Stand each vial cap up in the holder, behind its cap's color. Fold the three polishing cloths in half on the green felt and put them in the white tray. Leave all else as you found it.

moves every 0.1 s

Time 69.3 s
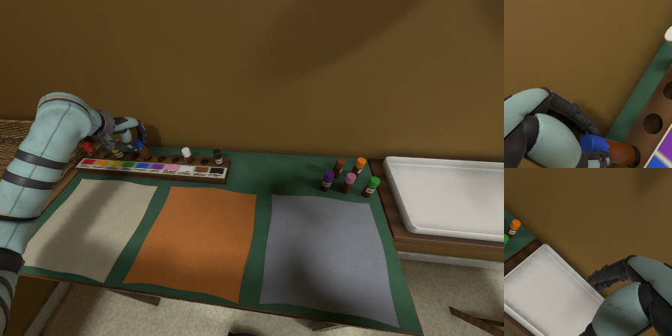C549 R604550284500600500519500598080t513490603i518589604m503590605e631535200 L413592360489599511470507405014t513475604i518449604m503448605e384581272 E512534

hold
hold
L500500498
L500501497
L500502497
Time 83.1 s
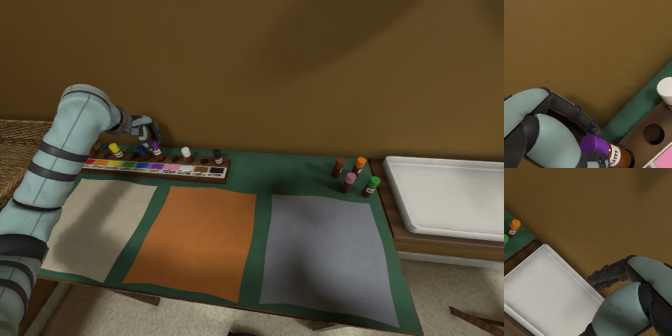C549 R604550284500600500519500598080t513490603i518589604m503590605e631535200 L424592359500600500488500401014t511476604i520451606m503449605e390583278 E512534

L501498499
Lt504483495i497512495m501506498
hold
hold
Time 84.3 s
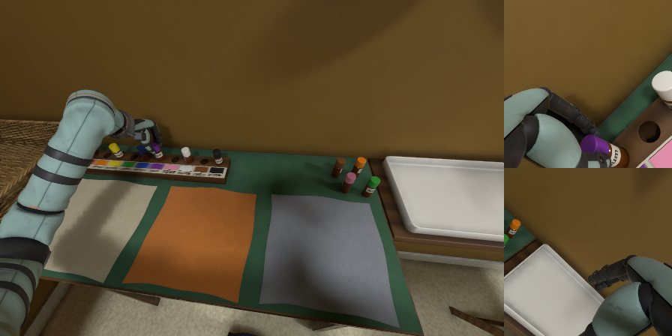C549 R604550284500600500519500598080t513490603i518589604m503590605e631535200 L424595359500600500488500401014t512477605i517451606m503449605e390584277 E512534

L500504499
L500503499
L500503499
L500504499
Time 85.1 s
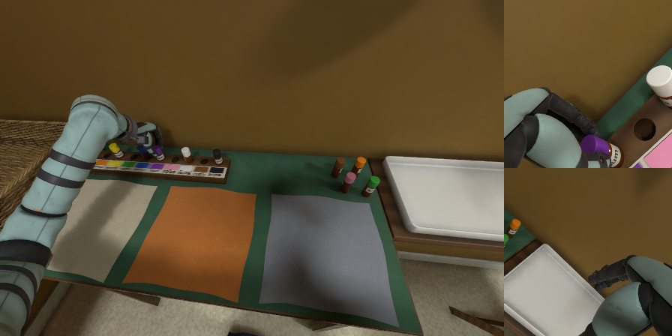C549 R604550284500600500519500598080t513490603i518589604m503590605e631535200 L425598359500600500488500401014t512477605i517451606m503449605e391585277 E512534

L499499499
hold
hold
Lt502485496i500511496m500504498
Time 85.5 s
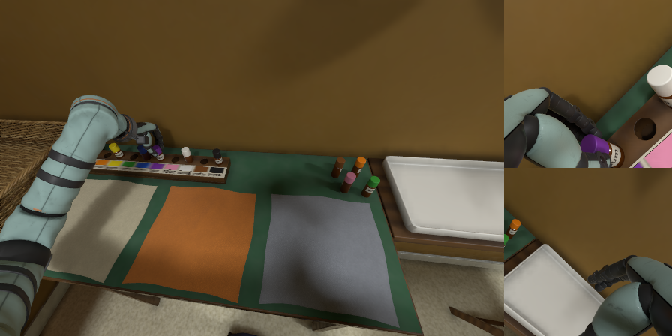C549 R604550284500600500519500598080t513490603i518589604m503590605e631535200 L424598359500600500488500401014t512477605i517451606m503449605e391585277 E512534

Lt501494498i500505498m500502499
Lt500501500i500499500m500499500
Lt500501500
Lt500501500i499498500m500498500
Lt500502500i499498500m500497500
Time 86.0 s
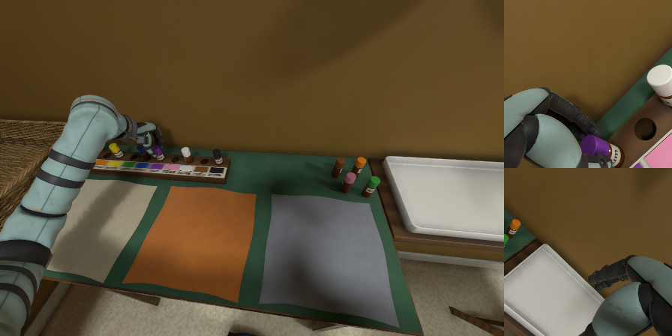C549 R604550284500600500519500598080t513490603i518589604m503590605e631535200 L424598359500600500488500401018t512479605i518449606m503448606e391585277 E512534

Lt500504500i500495500m500495500
Lt501509500i500487500m500490500
Lt501509500i500486500m500488500
Lt501505500i500490500m500491500
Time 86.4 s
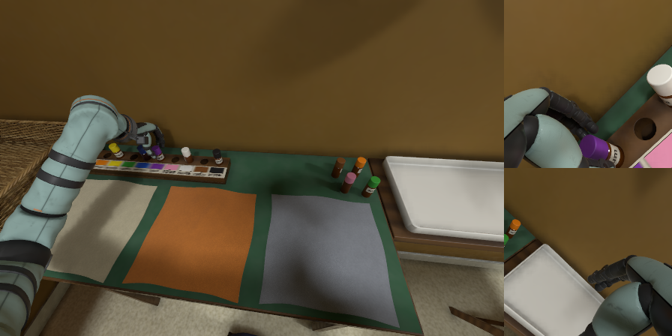C549 R604550284500600500519500598080t513490603i518589604m503590605e631535200 L424598359500600500488500401035t513486605i517438606m503438606e391585276 E512534

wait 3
Lt500499500
hold
hold
L500492499
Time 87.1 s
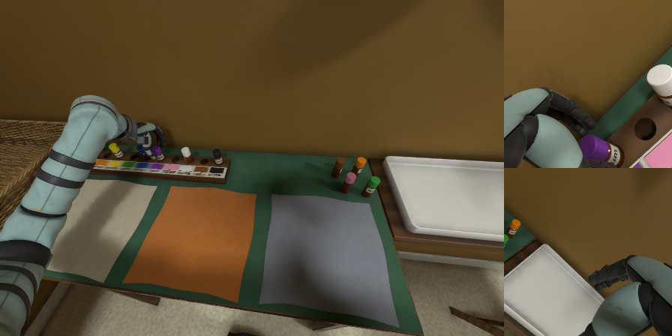C549 R604550284500600500519500598080t513490603i518589604m503590605e631535200 L424598359500600500488500401041t513487605i517434606m503434606e391585276 E512534

L500484499
L500477499
L503472498
L516473497
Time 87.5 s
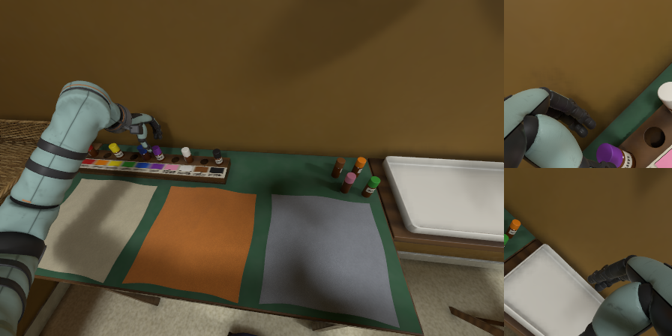C549 R604550284500600500519500598080t513490603i518589604m503590605e631535200 L425589359500600500488500401041t513487605i517434606m503434606e389580279 E512534

L530479495
L541487494500501500500e516496518
L547494493e521501519
L549498492500502500500e523502518
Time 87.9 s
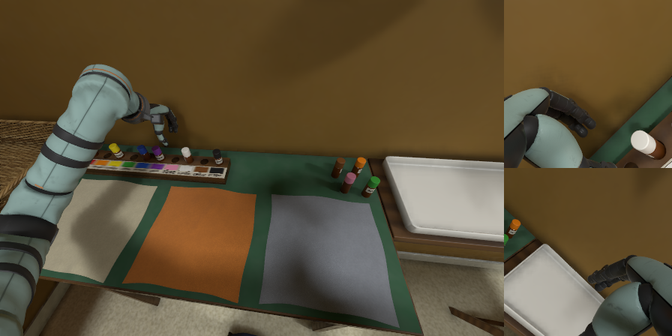C549 R604550284500600500519500598080t513490603i518589604m503590605e631535200 L442583357500600500487500401041t513487605i517434606m503434606e395577287 E512534

L549499492e525501518
L549498492500502499500e527501518
L548498492500503499500e529501518
L548498493e531501518
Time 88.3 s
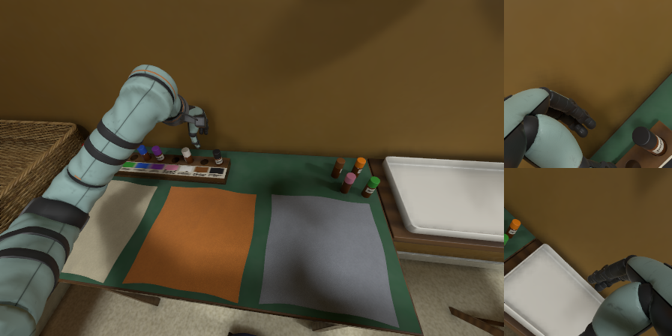C549 R604550284500600500519500598080t513490603i518589604m503590605e631535200 L464584354499600500484500401041t513487605i517434606m503434606e406577295 E512534

L548499493500502499500
L548499493500503499500
L548498492
L548498492501502500500
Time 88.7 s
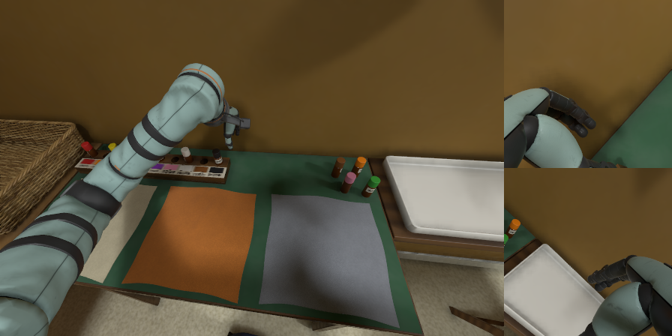C549 R604549283500600500519500598080t513490603i518589604m503590605e631535200 L485584351500600500481500402041t513487605i517434606m503434606e421576302 E512534

L548498492501502500500e540499509
L548498492500502499500e541499506
L548498492500503499500
L547498492
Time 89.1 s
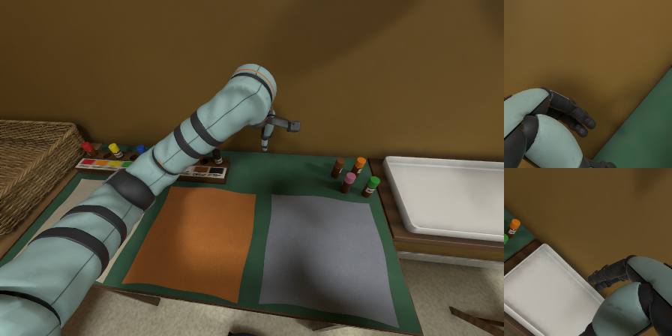C549 R604550284500600500519500598080t513490603i518589604m503590605e631535200 L507584348499600500477500403041t513487605i517434606m503434606e439574305 E512534

L547499492500502499500
L548499492501502499500
L547498493501502499500
L547498493500502499500
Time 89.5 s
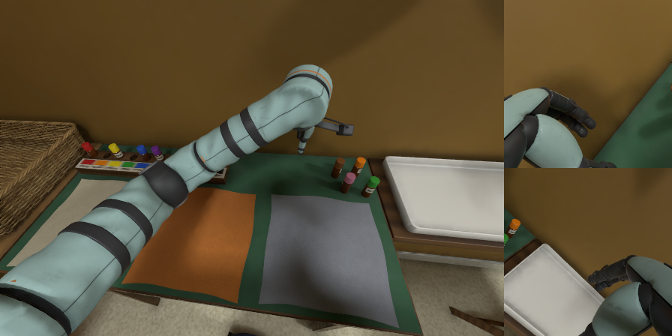C549 R604550284500600500519500598080t513490603i518589604m503590605e631535200 L529584345499600500475500403041t513487605i517434606m503434606e457570305 E512534

L547499492
L546503492501501499500
L543508493
L529518496
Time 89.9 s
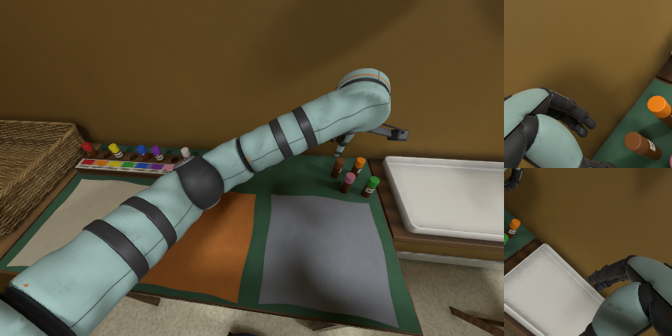C549 R604550284500600500519500598080t513490603i518589604m503590605e631535200 L549586342499600500474500404041t513487605i517434606m503434606e474564301 E512534

L513527498
L502527499
L499521499
L498514499
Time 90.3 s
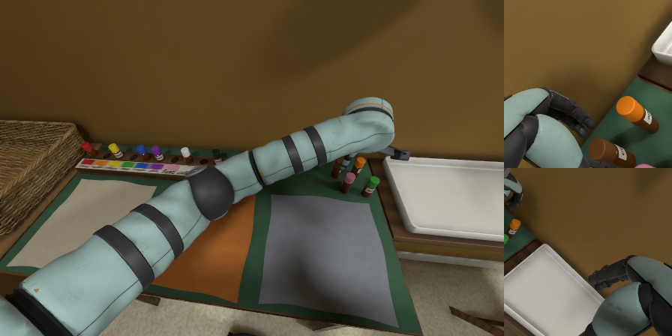C549 R604550284500600500519500598080t513490603i518589604m503590605e631535200 L553597342500600500474500404041t513487605i517434606m503434606e476568298 E512534

L499507499
hold
L498500499
L498499499
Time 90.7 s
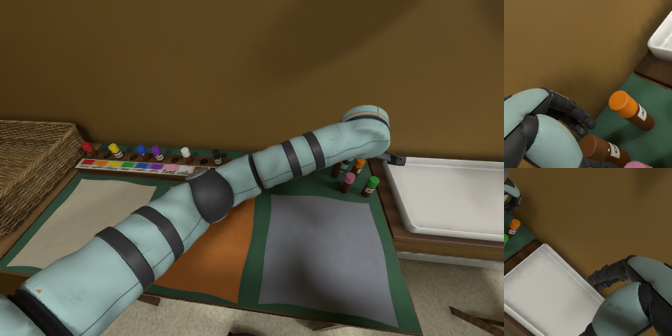C549 R604550284500600500519500598080t513490603i518589604m503590605e631535200 L553600342500600501473500404041t513487605i517434606m503434606e475570298 E512534

hold
hold
hold
L498498499
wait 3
Lt500495500i500506500m500506500
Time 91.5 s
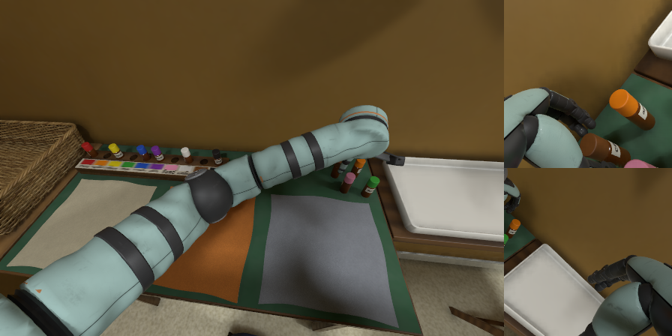C549 R604550284500600500519500598080t513490603i518589604m503590605e631535200 L553600342500600500473500404041t513487605i517434606m503434606e475570298 E512534

hold
Lt500495500i500507500m500506500
Lt500495500i500507500m500506500
Lt500495500i500507500m500506500
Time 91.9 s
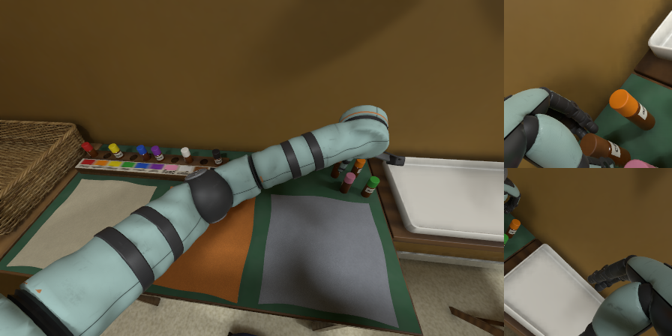C549 R604550284500600500519500598080t513490603i518589604m503590605e631535200 L553600342500600500473500404028t513482605i517442606m503441606e475570298 E512534

Lt500495500i500507500m500506500
Lt500495500i500507500m500506500
Lt500495500i500507500m500506500
Lt500500499i500502499m500506499
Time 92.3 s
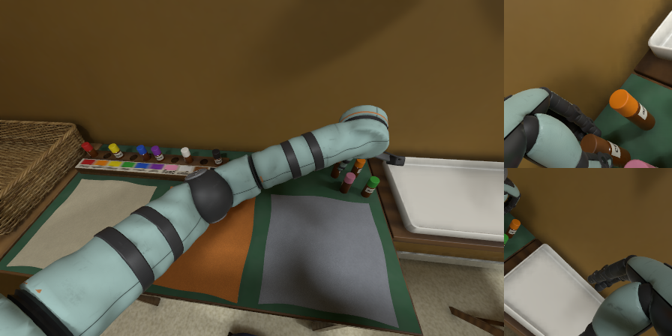C549 R604550284500600500519500598080t513490603i518589604m503590605e631535200 L553600342500600500473500404017t513478605i517448606m503448606e475570298 E512534

Lt500495499i500505498m500502499
Lt501488497i500508497m500502498
Lt501482495i500511497m500503498
hold
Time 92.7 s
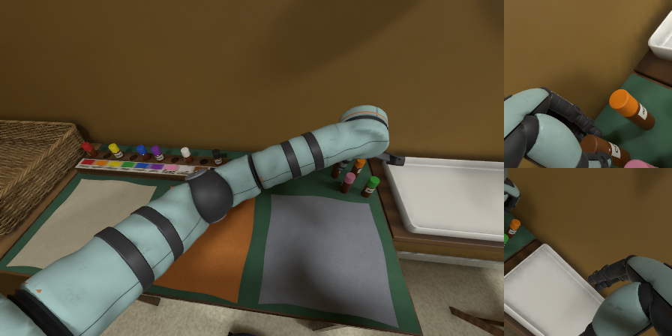C549 R604550284500600500519500598080t513490603i518589604m503590605e631535200 L553600342500600500473500404015t513477605i518450606m503449605e475570298 E512534

Li499511496m501505498
Lt501484495
hold
hold
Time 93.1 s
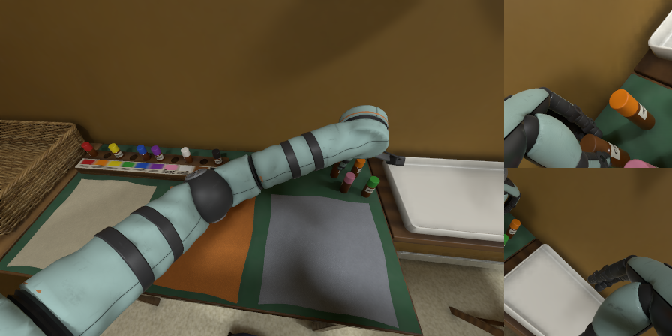C549 R604550284500600500519500598080t513490603i518589604m503590605e631535200 L553600342500600500473500404014t513476605i518451606m504448605e475570298 E512534

L498491499t502487496i499508497m500504498
L498483499
L499476499
L498469499
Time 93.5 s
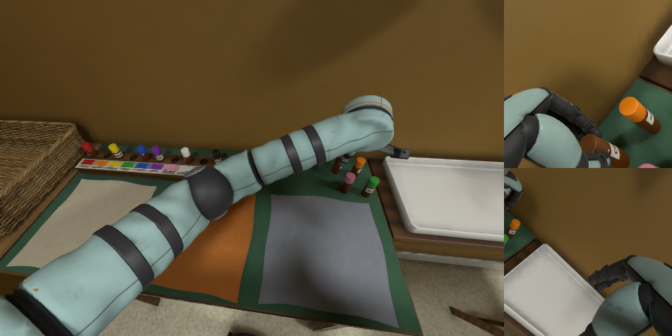C549 R604550284500600500519500598080t513490603i518589604m503590605e631535200 L553594342500600500473500404015t513476604i518450606m504448605e476567299 E512534

L494461499e501481506
L487458500500499500500
L472465503500498500500i499510497e482487513
L458477504500498500500t502485496i499511496m500505498e467493517
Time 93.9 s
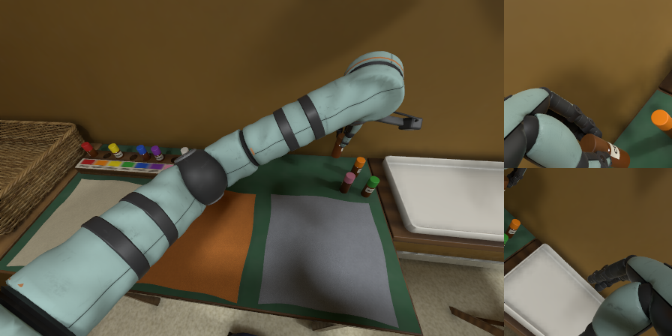C549 R604550283500600500519500598080t513490603i518589604m503590605e630535200 L547578343500600501475501403015t513476604i518450606m504448605e472561303 E512534

L450489506499498501500t502483495i499512496m500506498e460503514
L447496506499497501500e459510510
L447499506i500512495
L447499506499498500500
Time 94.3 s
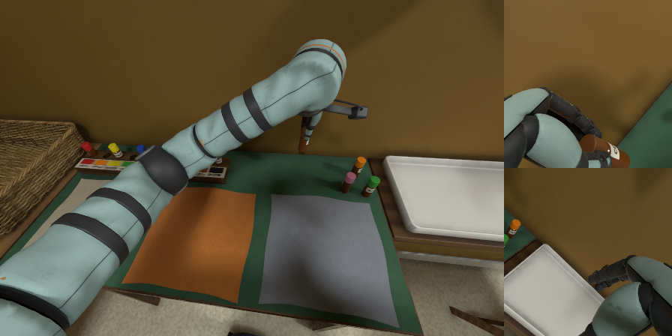C549 R604549283500600500519500598080t513490603i518589604m503590605e631535200 L525575345500600501478501403014t513476604i517450606m503448605e454564308 E512534

L447499506499497500500
L447499506499497501500
L446499506499497501500
L446500505
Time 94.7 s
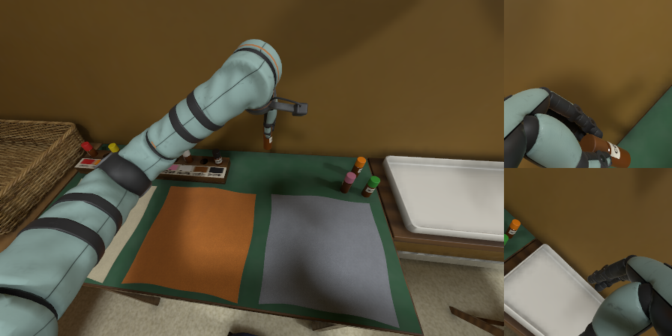C549 R604549283500600500519500598080t513490603i518589604m503590605e631535200 L503575348501600500481500402014t513476604i518451605m503448605e434567308 E512534

L447500506500498501500e460507491
L447499506500497501500e463507489
L447499506499497501500e463505487
L447500506499498500500e464505485
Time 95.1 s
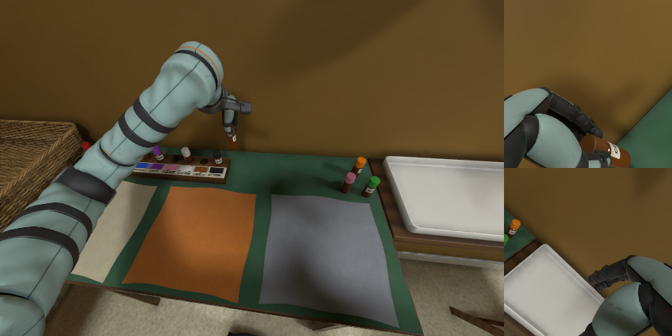C549 R604550283500600500519500598080t513490603i518589604m503590605e631536200 L480575351500600500485500401014t513476604i518451605m503448605e417569303 E512534

L448504506500498500500e466507483
L452509505500498501500e471510481
L465519503e481516482
L481528501
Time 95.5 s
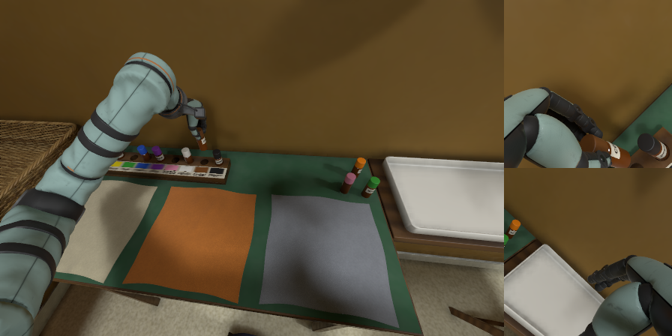C549 R604550284500600500519500598080t513490603i518589604m503590605e631536200 L461580353500600500487500401014t513476604i518451605m503448605e404575295 E512534

L493529500
L498522500t502485496i499510497
L499514499t502487496i499508497m501504498
L500508498
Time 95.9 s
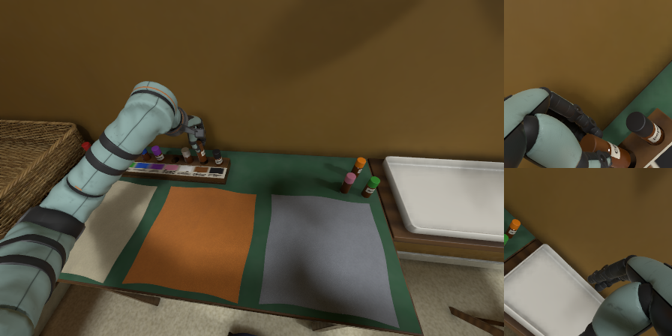C549 R604550284500600500519500598080t513490603i518589604m503590605e631535200 L458591354500600500487500401014t513476605i519451606m503448605e402581290 E512534

hold
hold
hold
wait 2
L500499500
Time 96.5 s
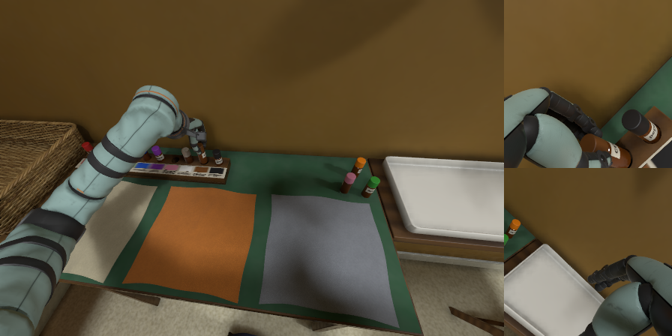C549 R604550284500600500519500598080t513490603i518589604m503590605e631536200 L459592354500600500487500401014t514476604i518450606m504448605e402581290 E512534

hold
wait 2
L499499499
L498501500
L498503501
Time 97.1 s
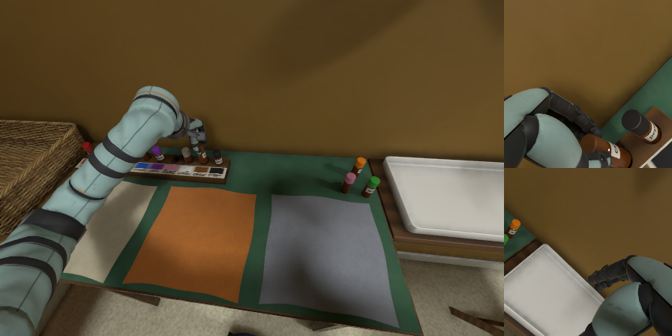C549 R604550284500600500519500598080t513490603i518589604m503590605e631536200 L459593354500600500487500401014t514476604i518450606m504448605e403582290 E512534

L499504501
L499504500
L499504499
L499504499
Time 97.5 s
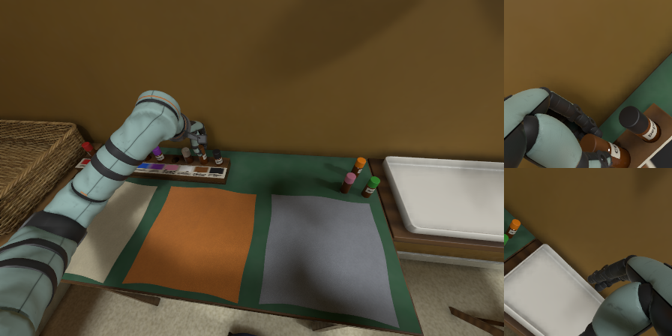C549 R604550284500600500519500598080t513490603i518589604m503590605e631536200 L458595354500600500487500401014t514476604i518450606m504448605e403583289 E512534

L499504499
L499504499
L500504499
L500503499
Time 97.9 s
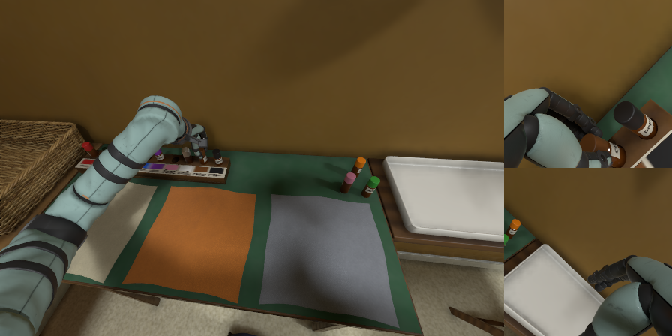C549 R604550284500600500519500598080t513490603i518589604m503590605e631536200 L458598354500600500487500401014t514476604i518450606m504448605e403584288 E512534

L500503499
L499503499
L499499499t502485496i499510497m500505499
Lt502484495
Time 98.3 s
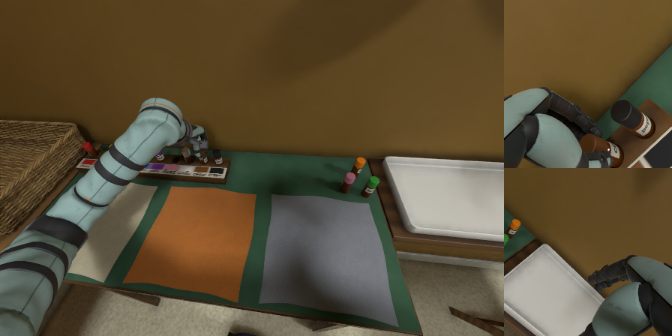C549 R604550284500600500519500598080t513490603i518589604m503590605e631536200 L458598355500600500487500401014t514476604i518450605m504448605e403585289 E512534

Li498511496m500506498
hold
hold
hold
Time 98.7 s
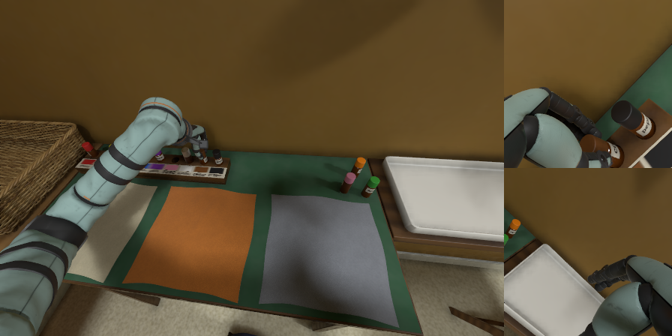C549 R604550284500600500519500598080t513490603i518589604m503590605e631535200 L458598354500600500487500401014t514476604i517450606m504449605e403585288 E512534

Lt502484496i500510497m500505498
Lt501492498i500505498m500502499
Lt500501500i499500500m501500500
Li499499500m500499500
Lt500501500i500498500m500498500
Lt500501500i500498500m500497500
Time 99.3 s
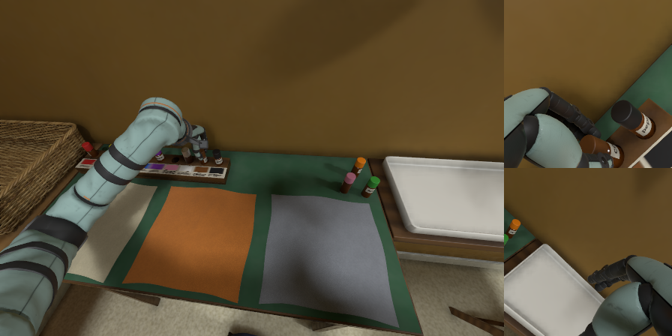C549 R604550284500600500519500598080t513490603i518589604m503590605e631535200 L458598354500600500487500401018t514479605i517449606m504447605e403585288 E512534

Lt500503500i500497500m500496500
Lt500509500i500488500m500491500
Lt500510500i501486500m500489500
Lt499506500i501489499
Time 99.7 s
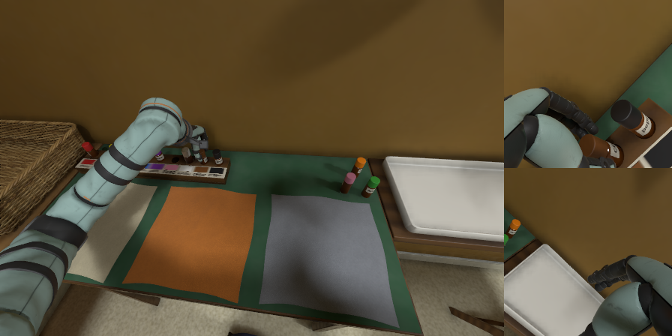C549 R604550284500600500519500598080t513490603i518589604m503590605e631536200 L458598354500600500487500401034t513485605i517439606m504439605e403585288 E512534

Li501495499
hold
hold
hold
L499497499
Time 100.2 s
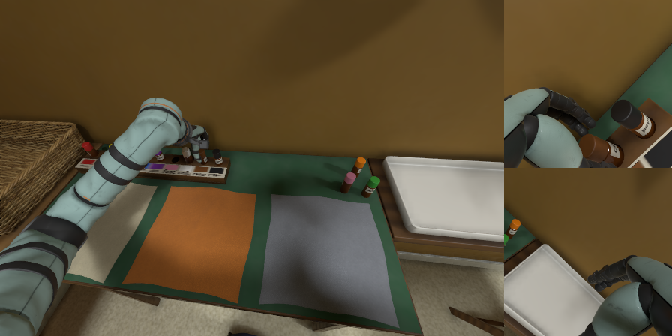C549 R604550284500600500519500598080t513490603i518589604m503590605e631536200 L458598354500600500487500401041t513488605i518434605m504434605e403585288 E512534

L499492499
L500485499
L501476499
L503471498
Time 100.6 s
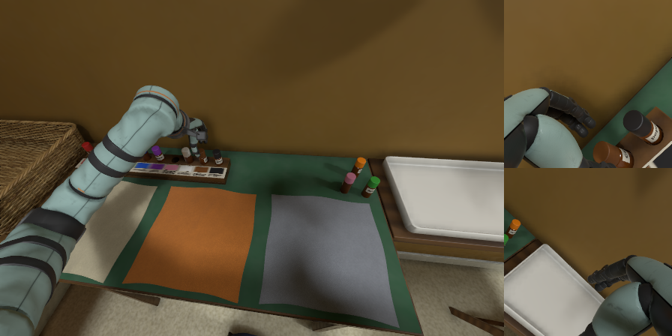C549 R604550284500600500519500598080t513490603i518589604m503590605e631536200 L459591354500600500487500401041t513488605i518434605m504434605e403581290 E512534

L516473495
L530478491
L541487488
L547495487e533498517
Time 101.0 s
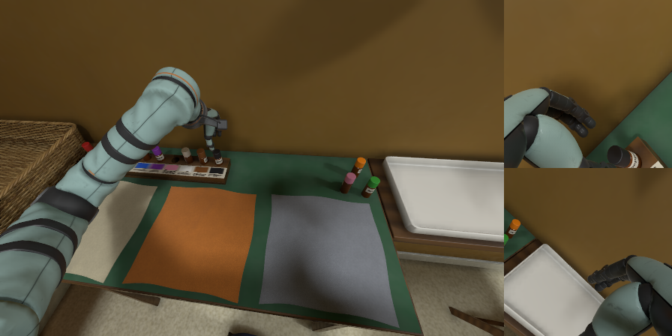C549 R604550284500600500519500598080t513490603i518589604m503590605e631535200 L473584351499600500487500401041t513488605i518434605m504434605e409575298 E512534

L549498486500501499500e537500515
L549498486e537499513
L548498486500501499500e538497512
L548498486e540497510
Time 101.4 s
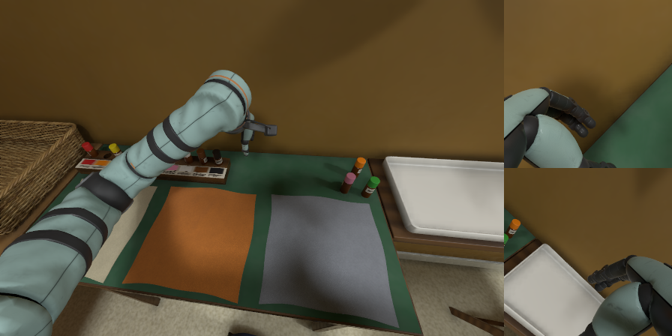C549 R604550284500600500519500598080t513490603i518589604m503590605e631535200 L495584345500600500486500401041t513488605i518434605m504434605e425574304 E512534

L548498486500502500500
L549498485
L548499485500501499500
L547498486
